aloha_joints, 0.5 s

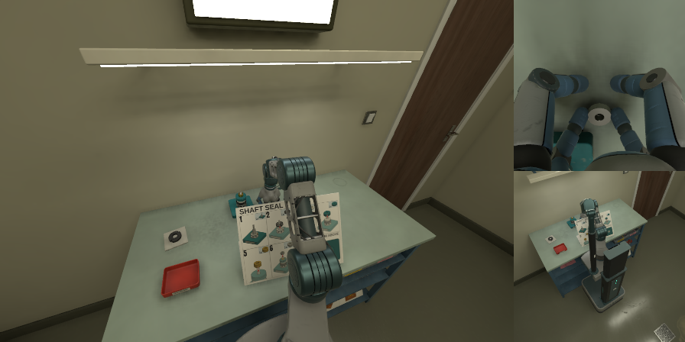R joints 31 -24 37 91 0 51 -142, 635 -140 22, 1 0 -100, -71 71 -1, 47, tips 0 -32 158, 32 0 157, 0 34 158, -34 0 158. Torso joints 586. Base. Camera 24 135 727, 79 -26 -56, -32 -95 0
[0.536, -0.410, 0.653, 1.589, 0.005, 0.893, -2.484, 0.29, 0.000, -0.032, 0.158, 0.032, 0.000, 0.157, 0.000, 0.034, 0.158, -0.034, 0.000, 0.158, 0.586, 0.000, 0.000, 0.000]

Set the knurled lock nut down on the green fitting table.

[0.563, -0.438, 0.591, 1.708, 0.002, 0.842, -2.481, 0.20, 0.000, -0.032, 0.157, 0.032, 0.000, 0.157, 0.000, 0.028, 0.156, -0.028, 0.000, 0.156, 0.586, 0.000, 0.000, 0.000]
